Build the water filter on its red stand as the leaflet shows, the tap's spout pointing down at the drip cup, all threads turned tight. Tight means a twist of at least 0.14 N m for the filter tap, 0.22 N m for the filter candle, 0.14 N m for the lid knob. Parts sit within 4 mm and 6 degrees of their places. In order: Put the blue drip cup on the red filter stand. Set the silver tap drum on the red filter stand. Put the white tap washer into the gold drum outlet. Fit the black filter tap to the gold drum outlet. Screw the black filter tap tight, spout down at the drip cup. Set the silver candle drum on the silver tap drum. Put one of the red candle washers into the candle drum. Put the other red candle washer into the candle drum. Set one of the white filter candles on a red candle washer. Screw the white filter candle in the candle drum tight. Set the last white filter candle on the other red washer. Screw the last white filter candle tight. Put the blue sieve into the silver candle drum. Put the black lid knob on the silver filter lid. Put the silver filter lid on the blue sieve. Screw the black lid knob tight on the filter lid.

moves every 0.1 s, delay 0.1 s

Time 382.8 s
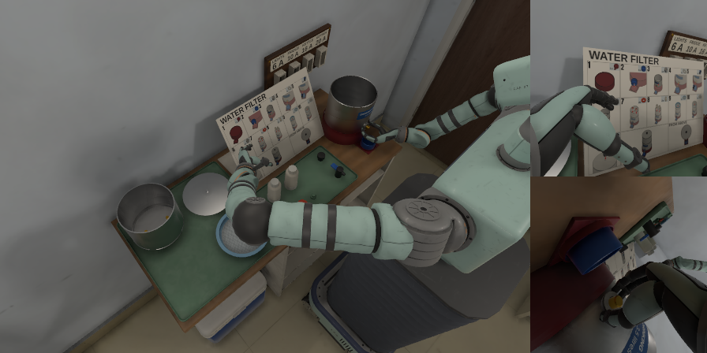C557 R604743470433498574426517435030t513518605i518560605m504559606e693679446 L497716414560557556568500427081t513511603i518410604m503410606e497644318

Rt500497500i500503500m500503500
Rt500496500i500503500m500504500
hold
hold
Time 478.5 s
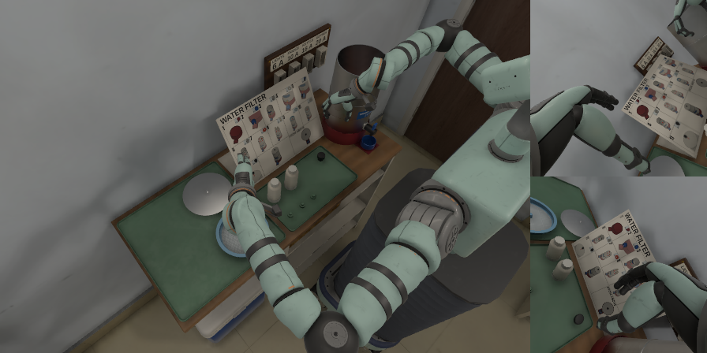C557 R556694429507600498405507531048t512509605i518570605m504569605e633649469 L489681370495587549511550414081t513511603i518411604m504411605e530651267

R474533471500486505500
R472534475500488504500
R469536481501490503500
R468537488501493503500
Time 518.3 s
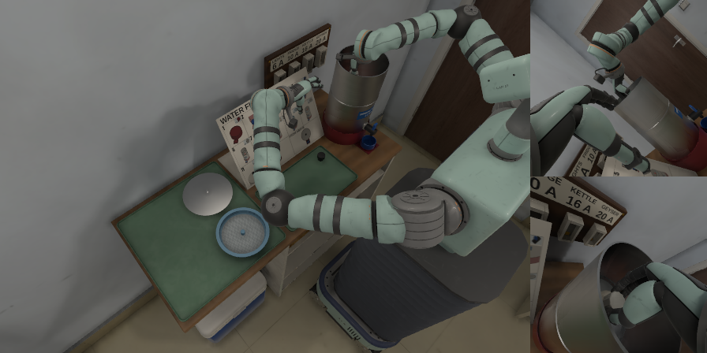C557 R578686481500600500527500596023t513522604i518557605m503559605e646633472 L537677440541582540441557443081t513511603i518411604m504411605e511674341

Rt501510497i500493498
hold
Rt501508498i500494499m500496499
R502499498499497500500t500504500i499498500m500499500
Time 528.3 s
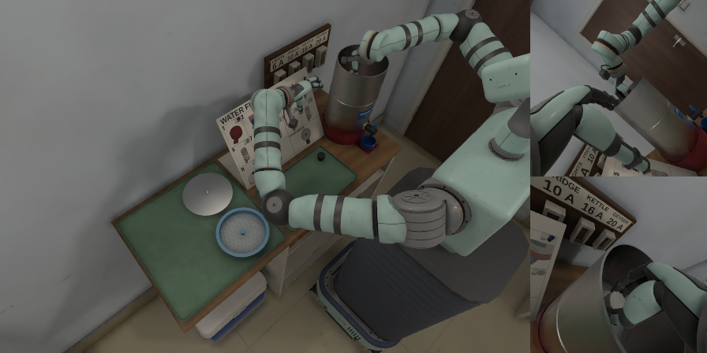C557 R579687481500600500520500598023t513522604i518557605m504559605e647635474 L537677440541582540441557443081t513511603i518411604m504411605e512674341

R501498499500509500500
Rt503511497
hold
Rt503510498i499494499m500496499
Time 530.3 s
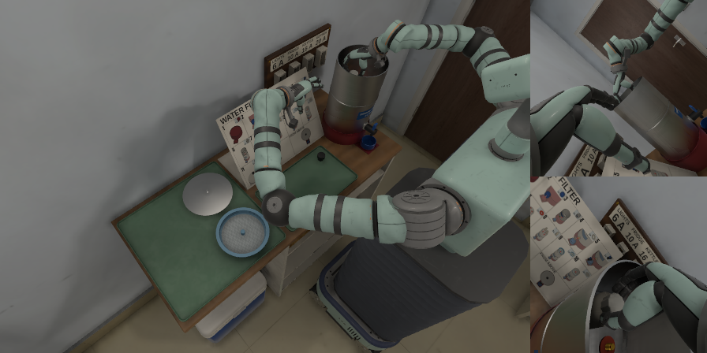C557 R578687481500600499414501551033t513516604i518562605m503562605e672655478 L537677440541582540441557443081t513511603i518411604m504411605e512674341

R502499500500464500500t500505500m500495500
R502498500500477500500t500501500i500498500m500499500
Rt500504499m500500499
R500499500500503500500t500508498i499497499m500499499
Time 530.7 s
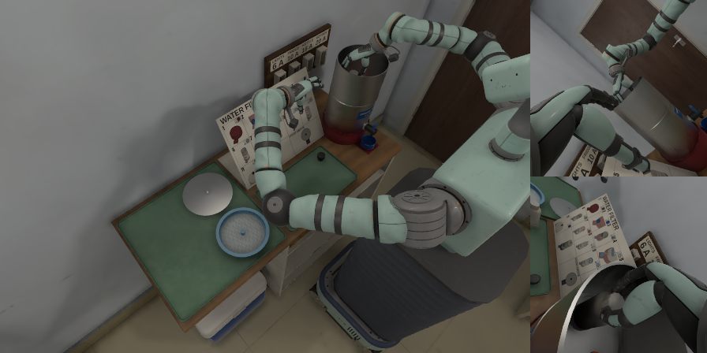C557 R579687481500600500401500516027t513519605i518558605m503559605e673658478 L537677440541582540441557443081t513511603i518411604m504411605e512674341

R500499499500521500500t500507498i499498499
R500499499500536500500e492492501
R500499499500542500500t501507499i500498500m500497500
R500498500500544500500i500496499m500497499
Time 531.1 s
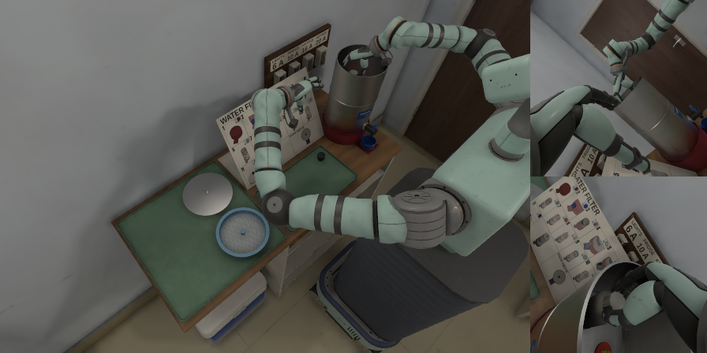C557 R579687481501600499419501558024t513522604i518558604m503559605e671654478 L537677440541582540441557443081t513511603i518411604m504411605e512674342

R500499500500544500500t501508498i500495499m500496499
R501499499501543500500t501509498
R501499499500544500500t501511498i500493499m500494499
R501499500500544500500
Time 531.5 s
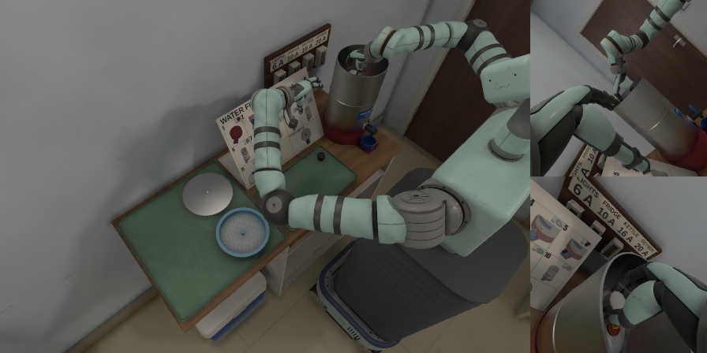C557 R578687481500600499473501596023t513522604i518557605m503559605e658645477 L537677440541582540441557443081t513511603i518411604m504411605e512674342

R502498499500543500500
R502499499500540500500t502511497m500494498
R502499499501525500500
R501498499501509500500
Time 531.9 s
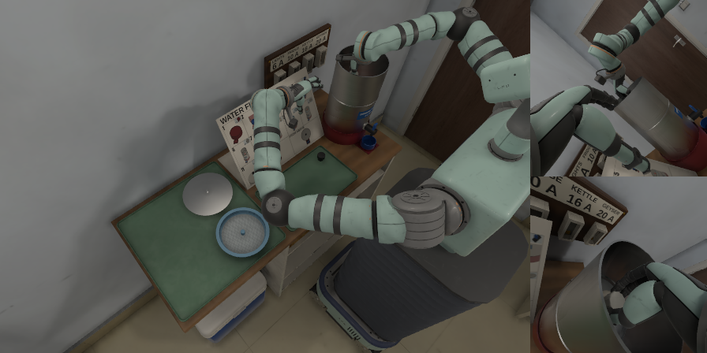C557 R579687481500600500526500597023t513522604i518557605m503558605e646634473 L537677440541582540441557443081t513511603i518411604m504411605e512674341

hold
hold
hold
hold
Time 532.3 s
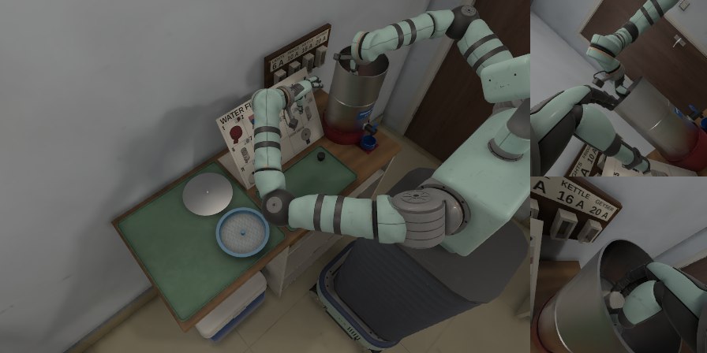C557 R579687481500600500527500596023t513522604i518557605m503558605e645634472 L537677440541582540441557443081t513511603i518411604m504411605e512674341

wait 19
R502498500500496500500t501505499i499497499m500497499 L508500508
R502498501500490500500t500499500i500499500m500499500 L517501518
R502499500499473500500i500501500m500501500 L523501527
R501499500499457501500t499499500i500502500m500502500 L528501532
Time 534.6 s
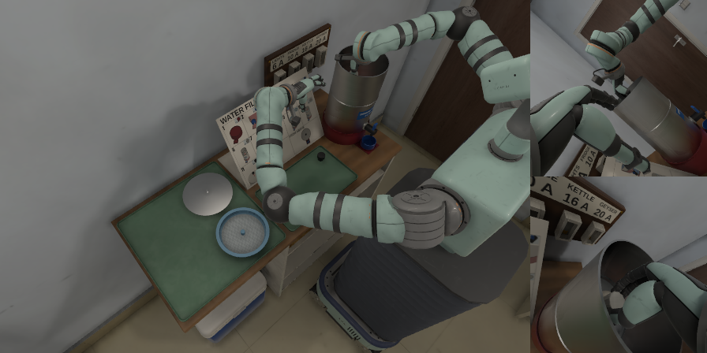C557 R578687481500600500514500599025t514521604i518557605m503558605e650638475 L541677445541582540441557443081t513511603i518411604m504411605e514674349

R502499500500450501500t499498500i500503500m500503500 L530502535
R503499500500449500500t499497500i500503500m500503500 L529502534e516496533
R502499499500448500500t499491500i500508500m500508500 L526502529
R500498499500451501500t499484499i500513500m500513500 L522501525
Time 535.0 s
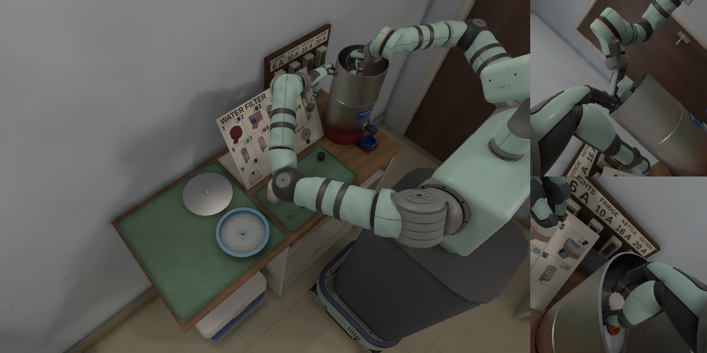C557 R579687482501600499443501582031t514518604i518561605m503562605e667652478 L554679461541582539441557443081t513511603i518411604m504411605e520673362

R500498499500470501500t499485500i500513500 L517501520
R500498498500490501500t499492500 L513500514
R499499498 L507499506
hold
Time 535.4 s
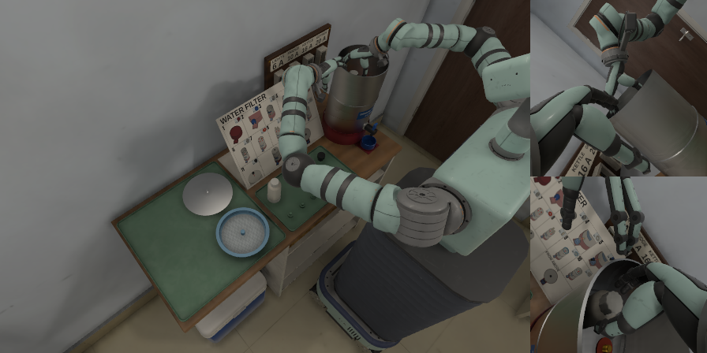C557 R579687482500600500417500555058t513503604i518574605m503574605e671655478 L561680469541582539441557443081t513511603i518411604m504411605e525673369

hold
L500498498
hold
hold
hold
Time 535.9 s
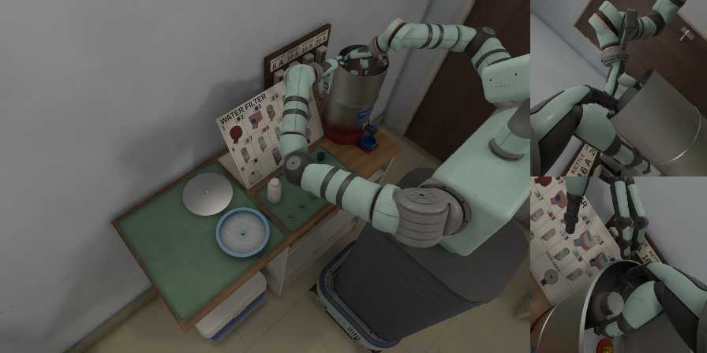C557 R579687482500600500417500556058t512504604i518575605m503574605e672655478 L561680469541582540441557443081t513511603i518411604m504411605e525673369

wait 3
R501502498 L500503499
R502505498 L500507499
R501507498 L500506498
R501508498 L500503498
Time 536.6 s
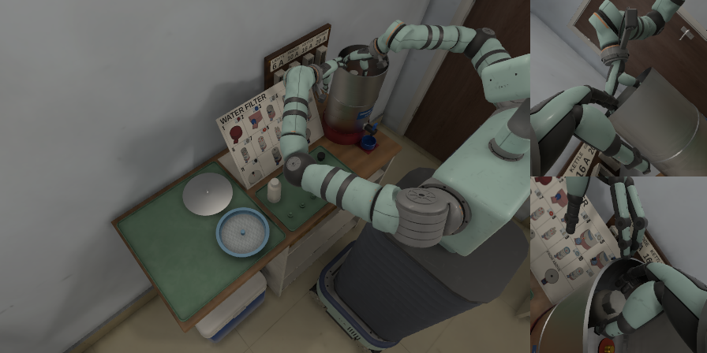C557 R579689482500600500417500556058t512504604i518575605m503574605e672656478 L561682469541582540441557443081t513511603i518411604m504411605e526674369

R500508498 L500502497
R500507498 L499502497
R500504498
L500501498
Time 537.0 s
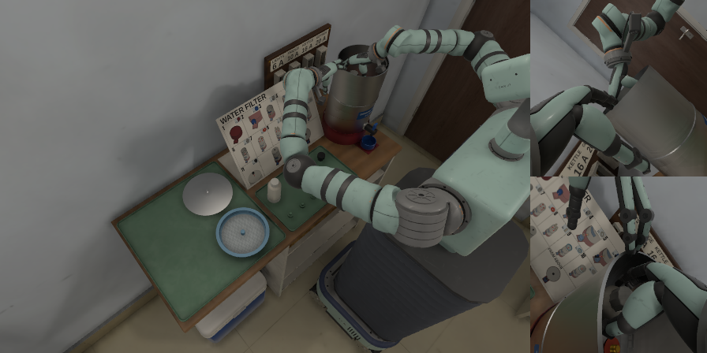C557 R579693481500600500417500556058t512504604i518575605m503574605e672658478 L560684469541582540441558443081t513511603i518410604m504409605e525675369

hold
R500498499 Li500502501m500503501
Li500503501m500504501
hold
Lm500505501
R499498499 Li501503501
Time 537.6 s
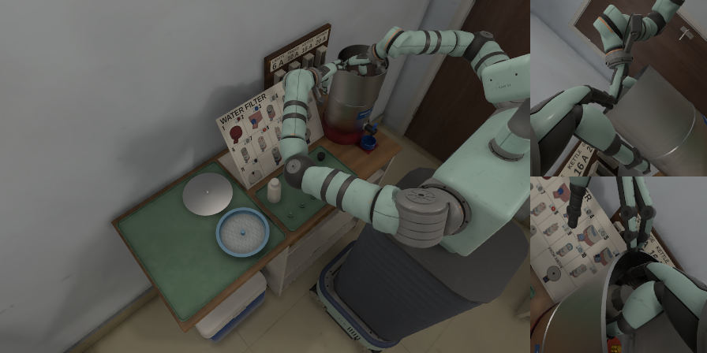C557 R579693481500600500417500556058t512504604i518575605m503574605e672658478 L560684469541582540441558443081t513511603i518410604m503408605e526676369

Li501504501m500505501
Lm500505501
Li500504501m500506501
hold
Rt500505500i500495500m501496500 Li500504501
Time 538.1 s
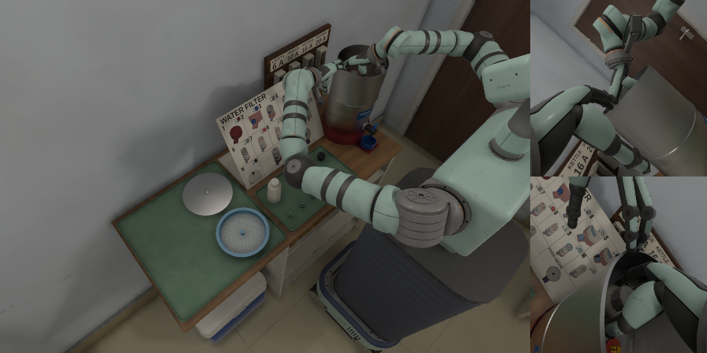C557 R579693481500600500417500556058t512504604i518575605m503574605e672658478 L560684469541582540441558443081t513511603i518411604m503410605e526676369

Ri500494500m501495500 L500502498i500506501
Rt500505500m500495500 Li500507502
Rt500505500i500494500m500495500 Li500509502
R500499499t500505500i500495500m500495500 L501502499i499511503m500506501
Ri500495500m500495500 Li499512503
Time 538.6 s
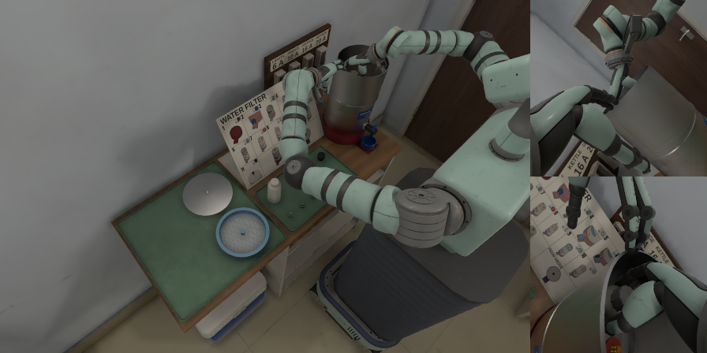C557 R579693481500600500417500556045t512509604i518567605m503568605e672658478 L560684469542581541442558444081t513511603i518412604m503410605e526676368

Rt500499500i499500500m500495500 Li499513503
Rt501504500i499498500m500499500 Li500511502m501505501
Rt502519497i499488498m500495498 Lm501504501
Rt503533492i500479496m500490497
Rt504538488i500476494m500488496 Lm501503501
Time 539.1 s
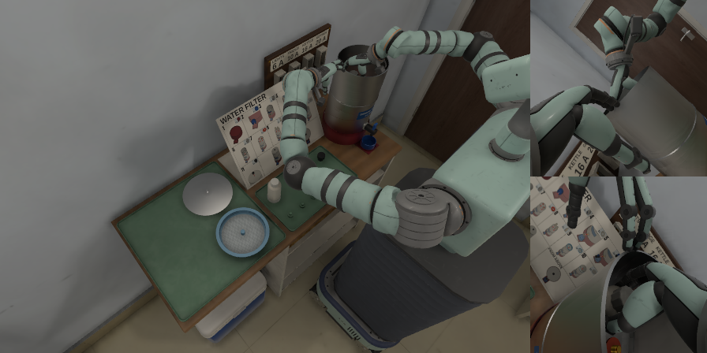C557 R579693481500600500417500556041t512511604i517565605m503565605e672658478 L560683469542581541442559444081t513511603i517416605m503412605e526676368

hold
Rt504538487i498475492m501486496
Lm501502501
hold
hold
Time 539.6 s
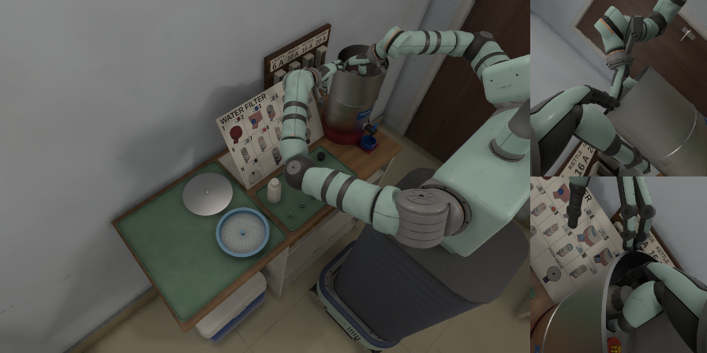C557 R579693481500600500417500556039t512512605i517564605m503564605e672658478 L560683469542581541442559444081t513511603i517416605m503411606e526676368

hold
Lm501502500
R501499500 Lm501501500
hold
R500499500
Li501510502
Lm501501500
R500499500500504500500
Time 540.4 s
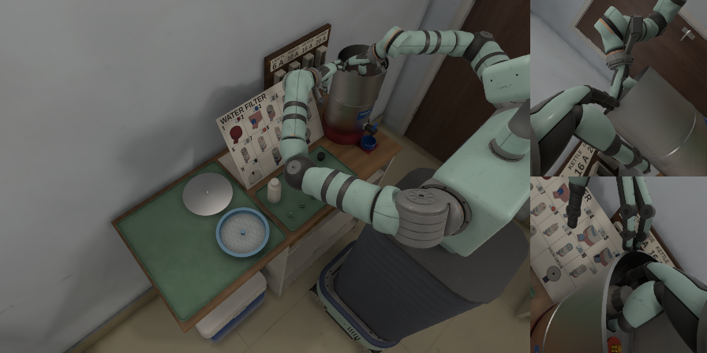C557 R579693481500600500417500556039t512512605i517564605m503564605e672658478 L560683469542581541442559444081t513511603i518416605m504411605e526676368

R500500500500510500500 Lm501501500
R500500499500513500500
R500500499500513500500
R500500500501510500500
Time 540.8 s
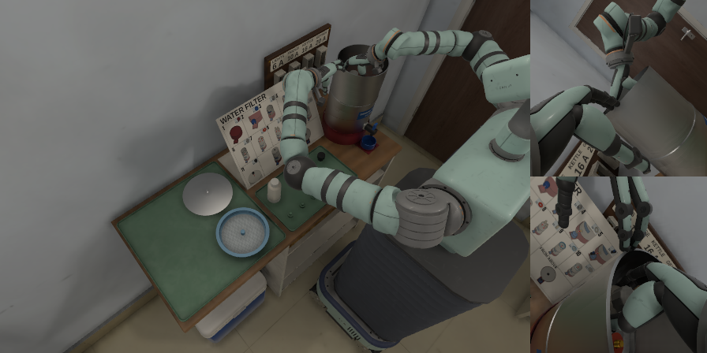C557 R579693481500600499426500567039t512512605i517564605m503564605e670657478 L560683469542581541442559443081t513511603i518416605m504411605e526676368

Lm500500501
R500500500500501500500 Li500511502
hold
hold
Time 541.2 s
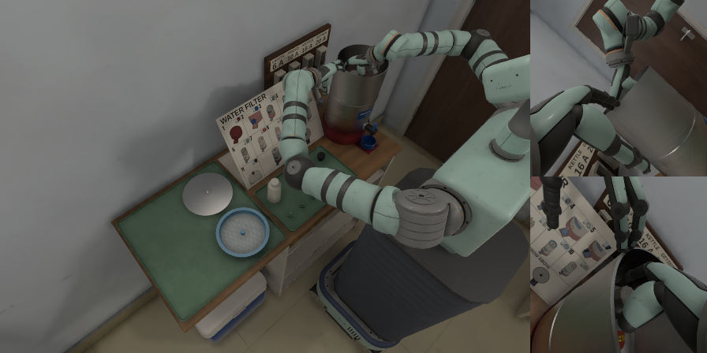C557 R579693481500600500431500572039t512512605i517564605m503564605e669656478 L560683469542581541442559443081t513511603i518416605m504411606e526676368

R500500500500507500500
R500500500500512500500 Li500510502
R500500499500509500500
Lm500500499
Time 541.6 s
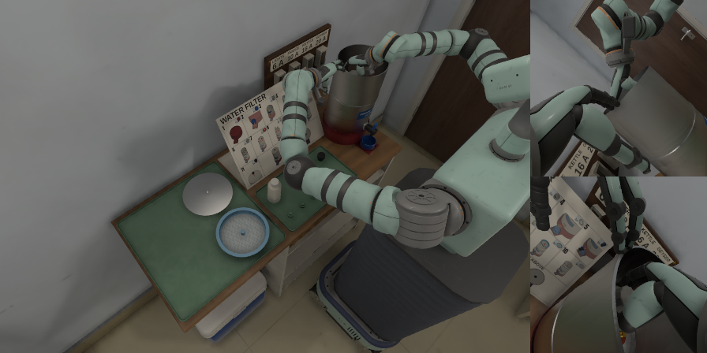C557 R579693481500600500440500580039t512512605i517564605m503564605e667655478 L560683469542581541442559443081t513511603i518416605m504410606e526676368

hold
Li499511502
hold
R500500500500505500500
R500500500500511500500
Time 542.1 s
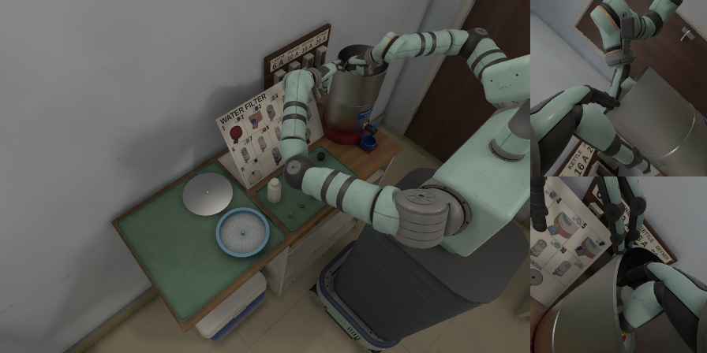C557 R579693482500600500443500582039t512512604i517564605m503564605e666655478 L560683469542581541442559444081t513511603i517416605m504411605e526676368

R500500500500510500500 Lm500500501
hold
hold
R500499499500501500500
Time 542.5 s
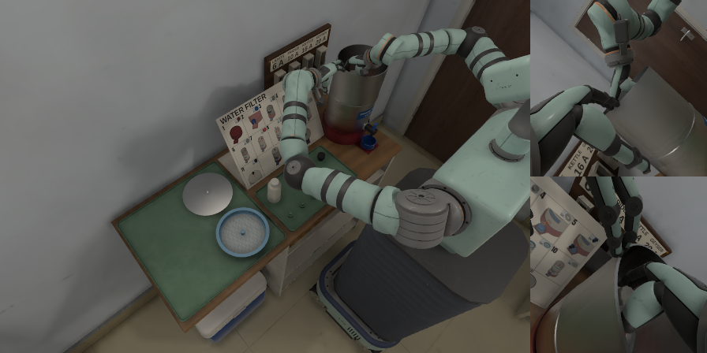C557 R579693482500600500450500587039t512512604i517564605m503564605e664654478 L560683469542581541442559444081t513511603i517416605m504410605e526676368

R500500499500507500500
R500500500500512500500 Li501510502
R500499500500508500500
hold
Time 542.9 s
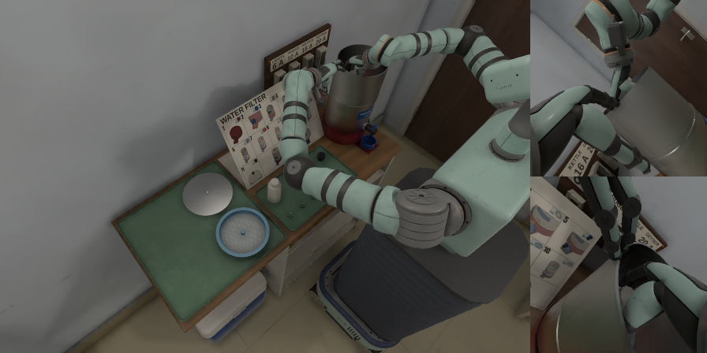C557 R579693482500600500460500592040t511512604i517564605m503564605e661653478 L560683469542581541442559444081t513511603i517415605m504410605e526676368

R501499499500501500500
hold
Lm499500500
hold
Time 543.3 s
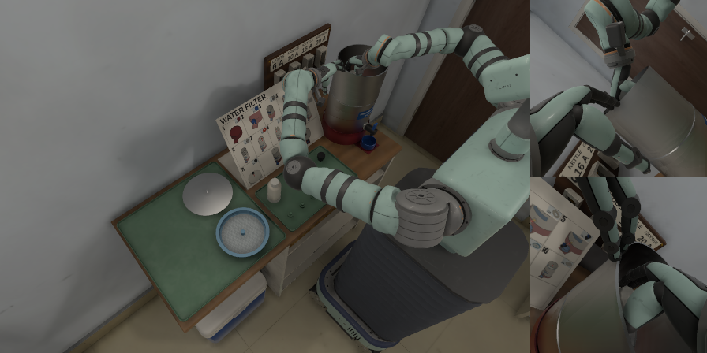C557 R579693482500600500461500592039t511512604i517564605m503564605e661653478 L560683469542581541442559444081t513511603i518415606m504410605e526676368

R501500500500505500500
R500500500500510500500
R500499500501508500500
hold
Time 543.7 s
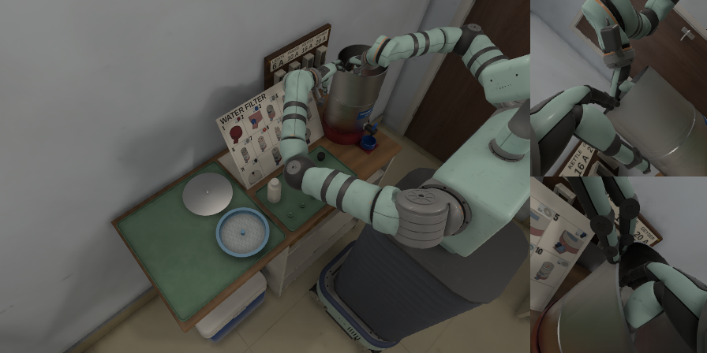C557 R579693482500600500470500595040t510512604i517564605m504564605e659651478 L560684469542581541442559444081t513511603i518415605m503410605e526676368

R501499500500501500500t508539487
hold
R501499500500501500500 Lm501501499
R500500499500505500500
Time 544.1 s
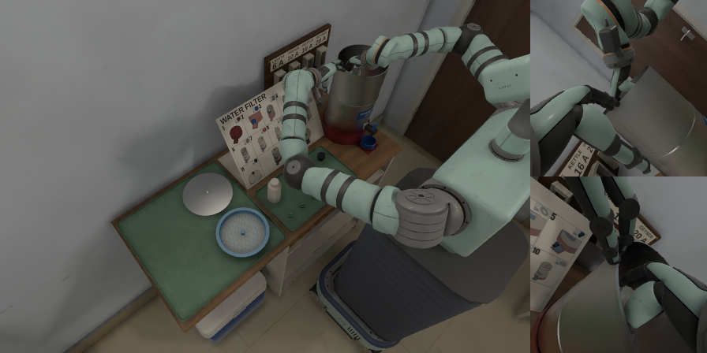C557 R579693482500600500470500596040t510512604i517564605m504564605e659651478 L560684469542581541442559444081t513511603i518415605m503410605e526676368

R500500499500510500500 Li500511502
R501499500500509500500
L501503500499500501500m500499501
hold
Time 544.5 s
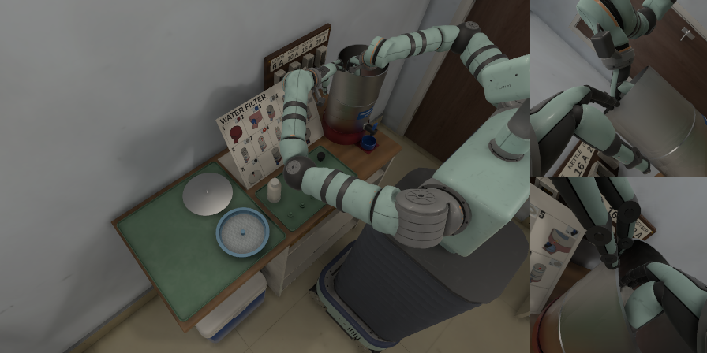C557 R579693482500600500480500598040t509512604i518564605m504565605e657649477 L560684469542581541442559444081t513511603i518415605m504411605e526676368

Rt510539486m499486496 L501502499
hold
hold
R501500499500507500500
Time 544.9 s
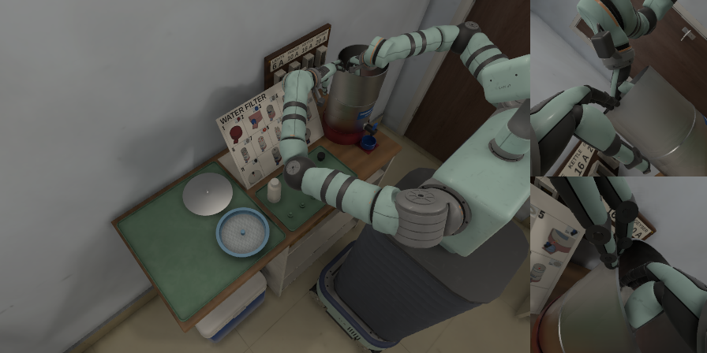C557 R579693482500600500480500598040t510512604i518564605m503564605e657649477 L560684469542581541442559443081t513511603i518415605m504410605e525676368

R501500499500511500500
R500499499500508500500
hold
hold
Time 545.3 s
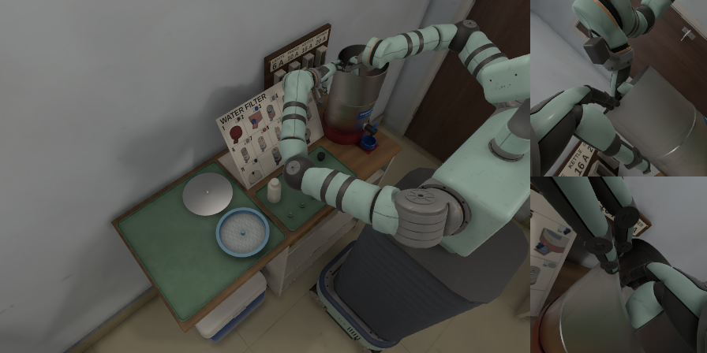C557 R579693482500600500490500599039t508512604i518564605m503565605e654648477 L560684469542581541442559443081t513511603i518415605m504410605e525676368

R501499500500504500500 L502503500m499500500
R501499500500507500500t512539486
R501499499500506500500 L501504499
Li500511502
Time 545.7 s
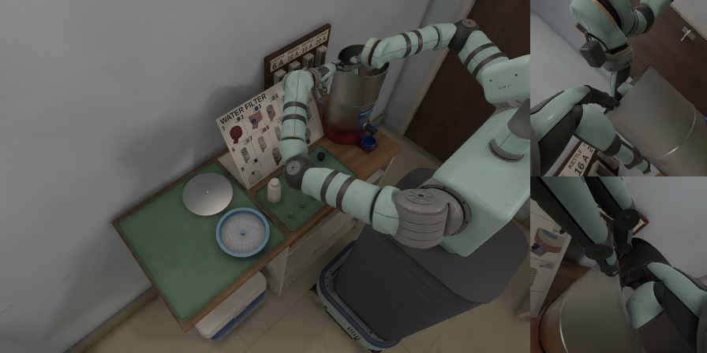C557 R579693482500600500495500600040t508512604i518564605m503565605e653647476 L560684469542581541442559444081t513511603i517415605m503410605e526676368

L502503500m500501500
Rt514539486
R501499499500501500500t512534490i499479495m500487497
R501499499500496500500t505515498i500491499m500495499
R501499499500490500500t499500500i500501500m500501500 Lm501502500
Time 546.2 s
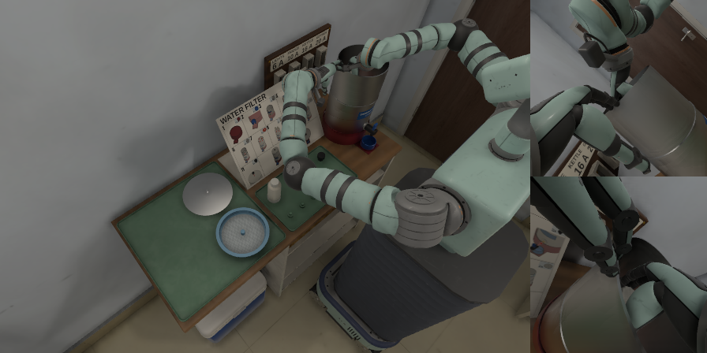C557 R579693482500600500494500600040t509512604i518564605m502565606e654647477 L560684469542581541442559444081t513511603i517415605m503410605e526676368

R501498500500491500500t499499500
R501499500t499498500i499501500m500501500 Lm501502501
Rt499498500i500501500m500502500
Rt500496499i500504500m500504500
